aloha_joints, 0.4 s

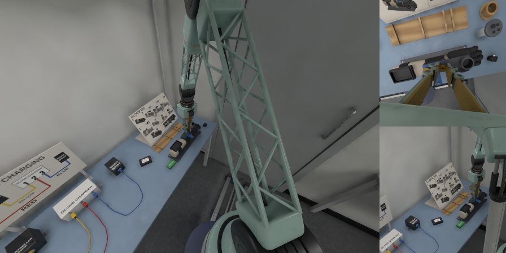R joints -2 44 111 0 25 159, 755 29 143, 0 0 -100, 40 -92 0, 24. Torso joints 223. Base. Head -14 44. Camera 60 189 857, 70 -18 -69, -25 -97 0
[-0.040, 0.769, 1.929, 0.001, 0.445, 2.770, 0.13, 0.223, 0.000, 0.000, 0.000, -0.252, 0.764]

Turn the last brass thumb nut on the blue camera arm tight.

[-0.041, 0.768, 1.928, 0.002, 0.446, 2.971, 0.08, 0.223, 0.000, 0.000, -0.001, -0.252, 0.764]
